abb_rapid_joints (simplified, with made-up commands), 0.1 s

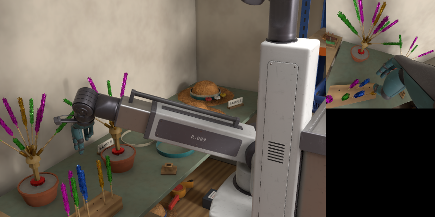R joints -33 108 73 -30 -90 62, 591 251 1076, -1 7 -100, 83 -55 -4, 24, tips 15 28 122, 24 67 123, 7 67 123, -8 31 78, -18 33 70. Torso joints 607. Base. Camera -310 1002 1696, 54 -75 -40, -82 -57 -5
MoveAbsJ [-32.8,108.2,73.0,-30.1,-90.1,62.3], v10, fine, tool0;
g_MoveTo 24.1;
Set_thumb [15.1,28.1,122.1];
Set_index [24.0,67.3,123.1];
Set_middle [6.7,67.2,122.9];
Set_ring [-8.4,31.2,78.2];
Set_little [-18.2,32.5,70.1];
Set_torso [606.9];
Set_base [0.0,0.0,0.0];

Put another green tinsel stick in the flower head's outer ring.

MoveAbsJ [-38.5,105.7,81.0,-32.9,-90.4,65.6], v400, fine, tool0;
g_MoveTo 24.0;
Set_thumb [15.4,28.2,122.1];
Set_index [23.9,67.5,122.9];
Set_middle [6.6,67.3,122.8];
Set_ring [-8.4,31.1,77.8];
Set_little [-18.1,32.7,70.6];
